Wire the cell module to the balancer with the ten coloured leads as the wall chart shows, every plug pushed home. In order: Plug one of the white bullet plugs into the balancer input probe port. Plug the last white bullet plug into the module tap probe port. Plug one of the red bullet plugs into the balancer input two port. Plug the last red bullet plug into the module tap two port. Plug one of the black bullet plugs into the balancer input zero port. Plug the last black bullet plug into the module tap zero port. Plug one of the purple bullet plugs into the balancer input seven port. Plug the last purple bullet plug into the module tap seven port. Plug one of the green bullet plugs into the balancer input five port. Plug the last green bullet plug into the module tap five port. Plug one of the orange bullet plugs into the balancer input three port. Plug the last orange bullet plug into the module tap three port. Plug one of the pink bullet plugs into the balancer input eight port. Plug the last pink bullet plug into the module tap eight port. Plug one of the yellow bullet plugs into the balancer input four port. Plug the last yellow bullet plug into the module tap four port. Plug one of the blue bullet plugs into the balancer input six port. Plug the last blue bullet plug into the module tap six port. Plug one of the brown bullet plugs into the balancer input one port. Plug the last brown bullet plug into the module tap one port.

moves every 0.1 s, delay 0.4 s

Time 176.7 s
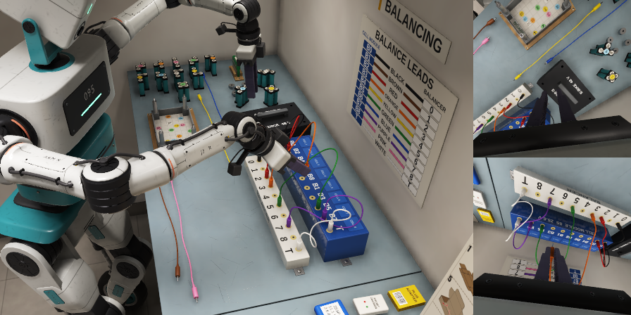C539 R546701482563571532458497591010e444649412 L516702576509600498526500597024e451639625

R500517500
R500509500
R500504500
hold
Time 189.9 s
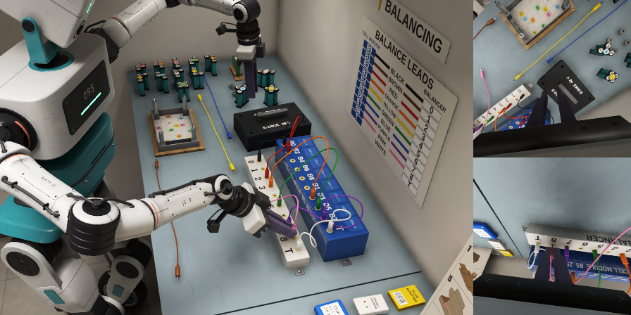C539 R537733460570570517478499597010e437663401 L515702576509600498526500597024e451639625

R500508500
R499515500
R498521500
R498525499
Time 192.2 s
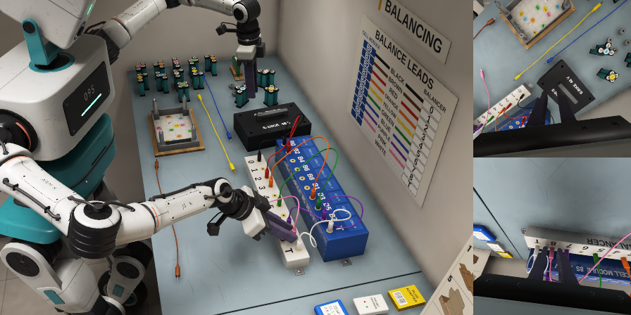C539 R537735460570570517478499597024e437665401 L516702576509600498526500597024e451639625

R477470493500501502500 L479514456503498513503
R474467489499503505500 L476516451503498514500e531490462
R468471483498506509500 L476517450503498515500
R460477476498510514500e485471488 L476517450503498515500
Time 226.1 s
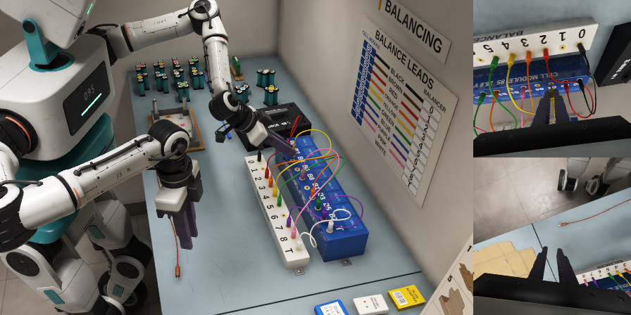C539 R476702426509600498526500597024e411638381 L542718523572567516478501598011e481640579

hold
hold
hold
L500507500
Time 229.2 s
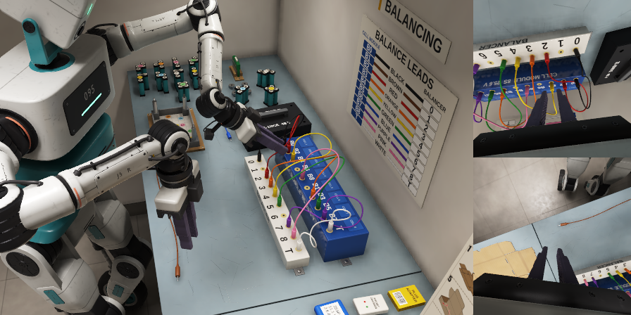C539 R476702426508600498526500597024e411638381 L534711521573566516478501598025e480638579

L483494527492477519500
L483499530489474521500e495501519
L483500531486473520500e493504525
L483500531484473518500e490508532
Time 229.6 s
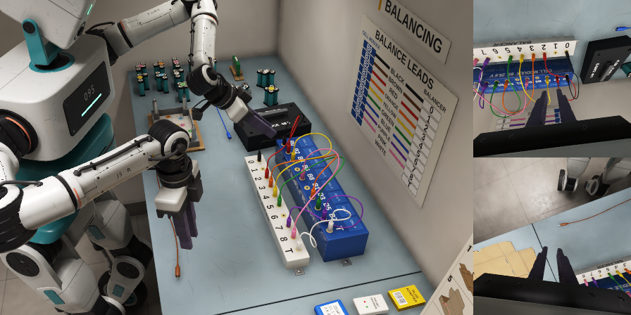C539 R476702426509600498526500597024e411638381 L525698524564574521467501594025e477630581

L483501532482474517500
L484503531480474515500
L484507531480474513500
L484515530479474511500
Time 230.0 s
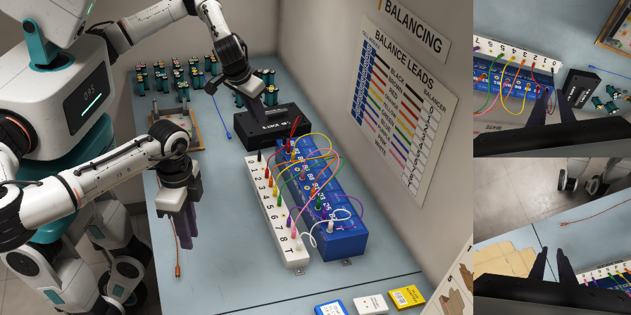C539 R476702426509600498526500597024e411637381 L518697537528593524433501574025e475630590

L484522530478474508500
L484526530478475506500
L484528530477475504500
R500500500 L484528530477475501500
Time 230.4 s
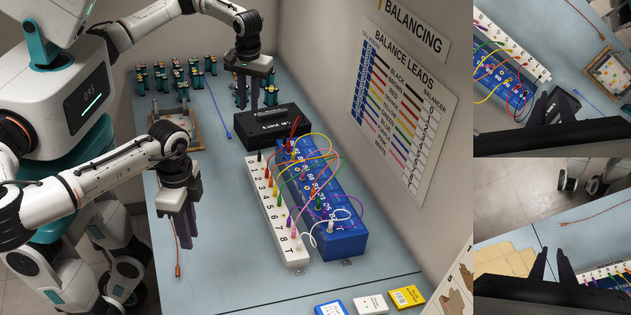C539 R476702426509600498526500597024e411638381 L511700551501600499409501540025e467638609

L484528530477475499500
L484529529478476497500
L485530528480477495500e427520513
L489530523484481495500e443518505
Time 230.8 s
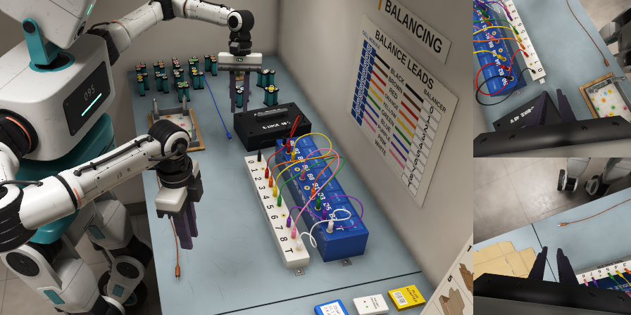C539 R476702426509600498526500597024e411638381 L504711564500593464400501502025e447652630

L493529515489487495500e465513500
L496524508494493497500e484505499
L498517503
L500508501
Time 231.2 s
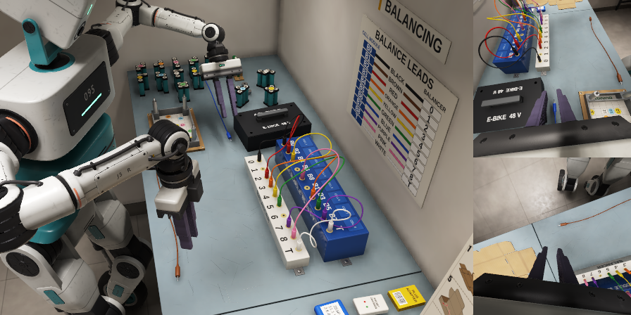C539 R476702426509600498526500597024e411638381 L497725577522577440406500466025e415662641

hold
hold
L500500500
hold
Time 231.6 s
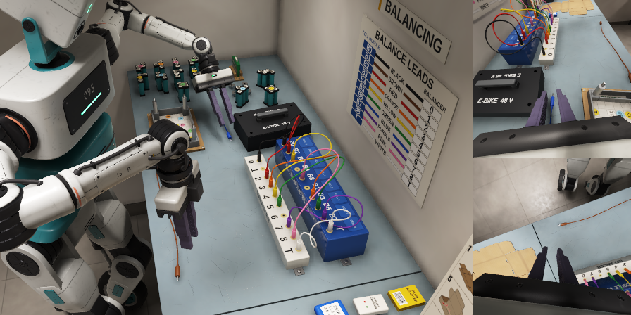C539 R476702426509600498526500597024e411637381 L496734580530570436410500457025e405665641

hold
L500507500
L499515500500499500500
L499521500
L499523501500499501500
L500518501
L500510500e506494501
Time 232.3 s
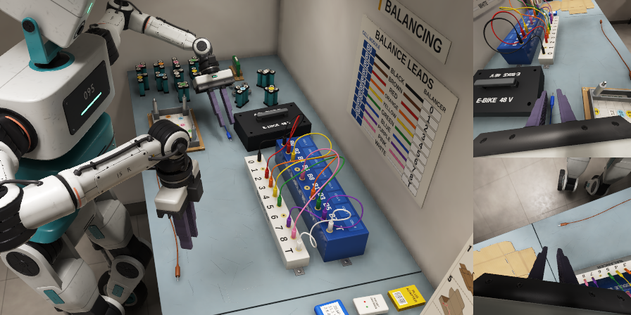C539 R476702426509600498526500597024e411637381 L496735580530571436409500458025e406665641

L500504500501500500476
hold
hold
hold
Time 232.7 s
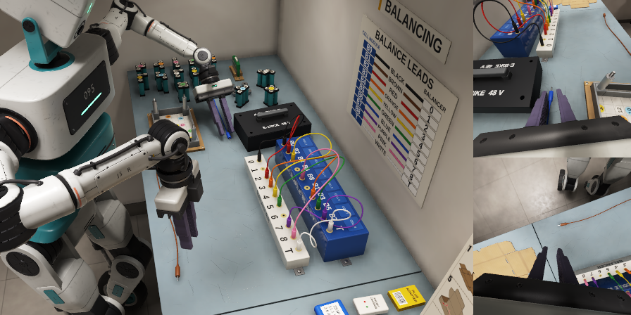C539 R476702426509600498526500597024e411637381 L496744580531571436410499456025e409665641

hold
hold
L500495500
L500486500
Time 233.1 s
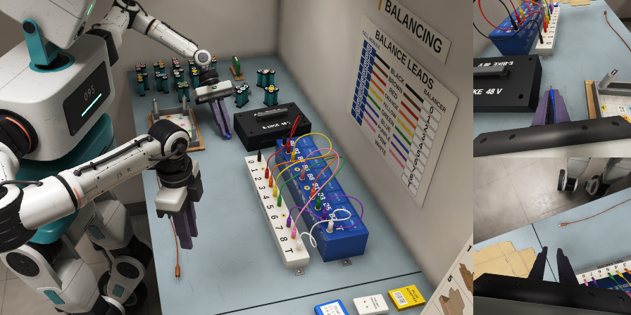C539 R476702426509600498526500597024e411638381 L496745580531571437410500456011e410663641

L499480500
L500477500
L500483500
L500492499
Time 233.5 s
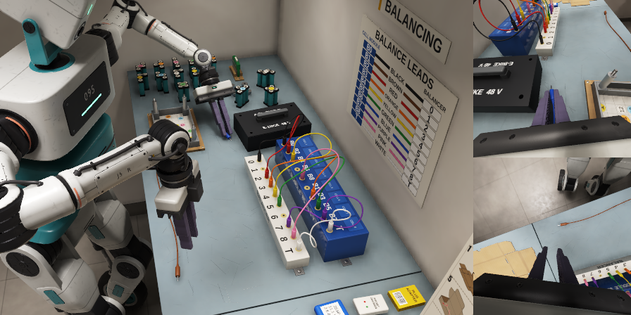C539 R476702426509600498526500597024e411638381 L496744580531571437410500456011e410663641

hold
hold
L499498491500502500500
L498495480501505501500
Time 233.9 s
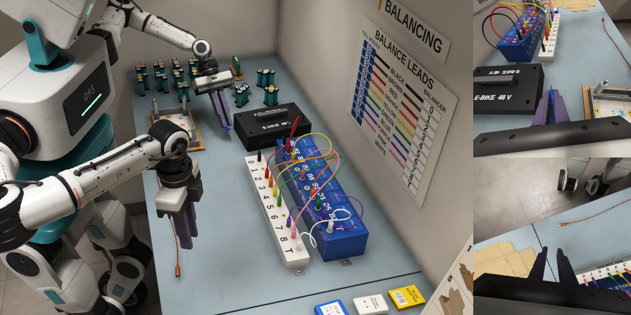C539 R476702426509600498526500597024e411638381 L495735580531571437410500456011e406662641

L496491464505513502500
L495486451508521502500
L494485444510526502500
L494484442511529502500
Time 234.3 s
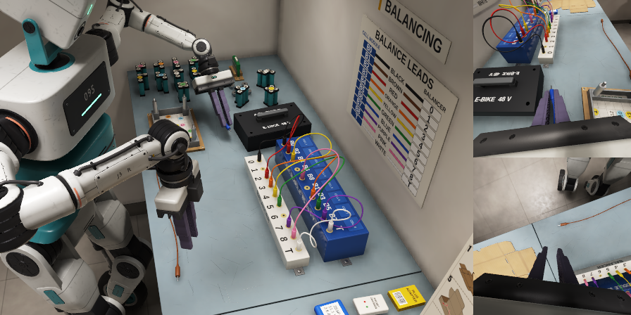C539 R476702426509600498526500597024e411638381 L495734579530571436410500457011e407662641

Re500499500 L494483441511530501500e573486473
L494483440511530499500e574481462
L494484441512530497500e571477451
L493484441511531496500e565476441
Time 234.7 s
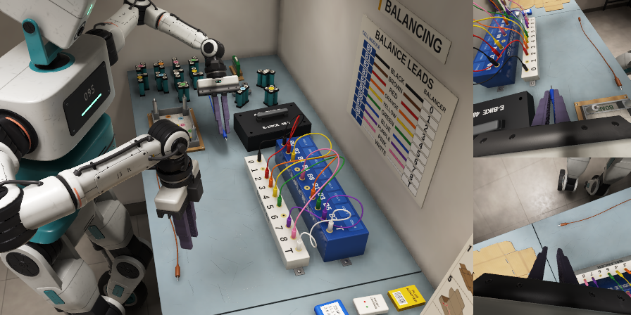C539 R476702426509600498526500597024e411638381 L493729559510579439401500485011e425659639

L493483440510531494500
L493483439509531493500
L493484440509530492500
L493484440508530491500
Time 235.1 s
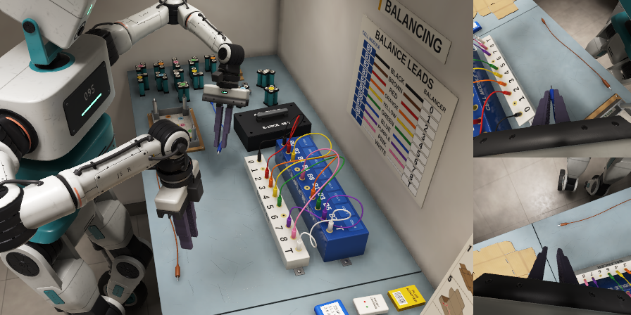C539 R476702426509600498526500597024e411638381 L490722533485589457405499531011e457651623

L493484440507531490500e515481420
L493484440505531489500e505482421
L495485443504529489500e497486428
L499487448503527488500e491490437
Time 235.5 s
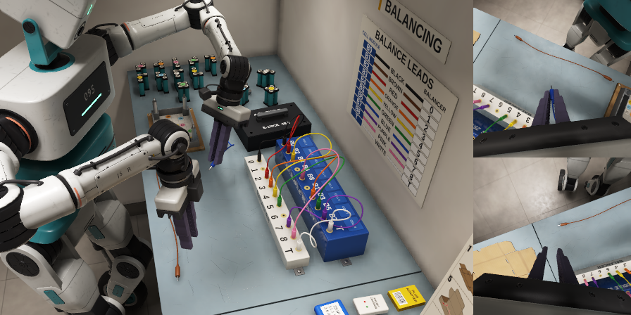C539 R476702426509600498526500597024e411637381 L487715506479596480430500572011e478642591

L509491460502523486500e489491453
L520496475502517483500
L535502492501510479500
L546508506500505475500
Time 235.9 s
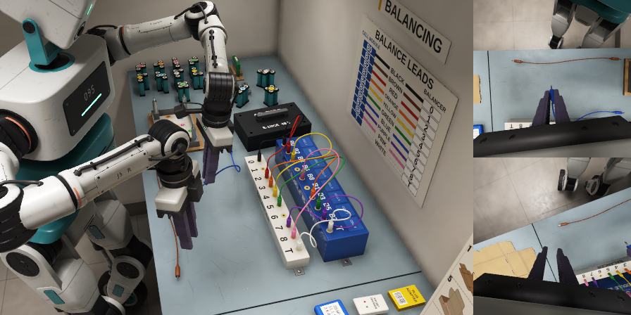C539 R476702426508600498526500597024e411637381 L483707480489599498470499595011e480635556

L553511516501502471500
L555512519501500469500e497489505
L551516518501500471500
L546519516501500475500
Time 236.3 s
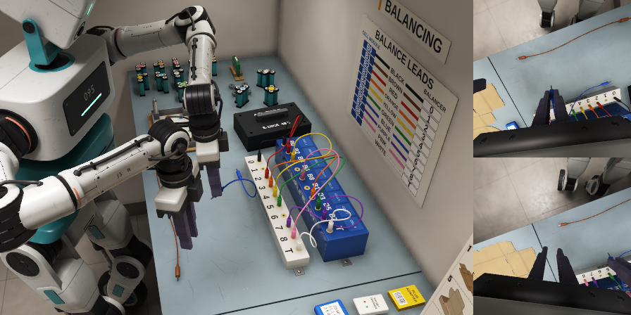C539 R476702426509600498526500597024e411637381 L492706468516599501497499600011e476631542

L539525513500500482500
L531529509500500488500
L522530506500500494500
L514528503
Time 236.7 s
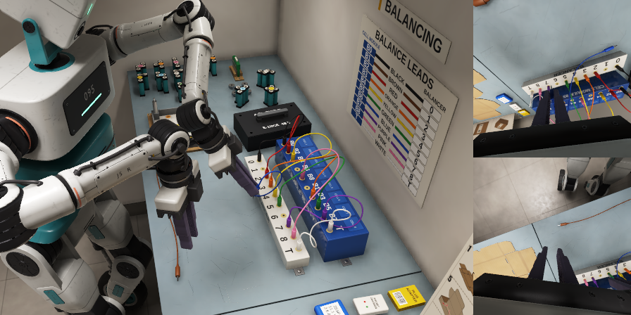C539 R476702426509600498526500597024e411637381 L516711475557582502498499600011e475628544

L508520502e505519500
L504512501500500500500e504515502
Le503509503
L500501500
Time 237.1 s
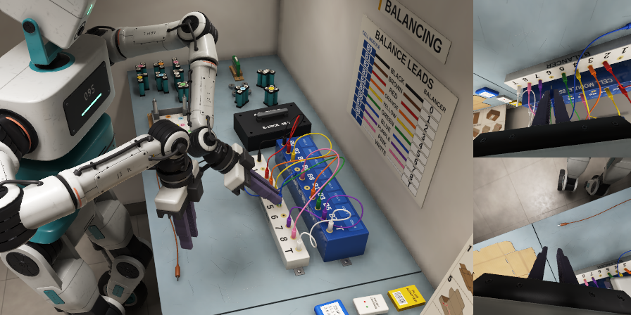C539 R476702426509600498526500597024e411637381 L530723479572570502498499600011e478637542

hold
hold
L500500500
hold
